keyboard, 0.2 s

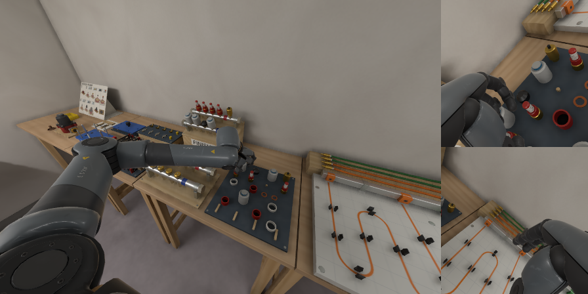R 470 175 101, 0 100 -1, 38 1 93, 96, tips 17 -13 122, 29 106 123, 6 107 125, -18 107 121. L 103 455 472, -1 100 0, -67 -1 -74, 21, tips 17 -20 108, 26 -72 109, 6 -44 75, -13 -40 67. Base. Head 22 36. Camera 579, 0 58 81, 100 0 0

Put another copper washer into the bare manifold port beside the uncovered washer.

L> d40 f17 s16 e3
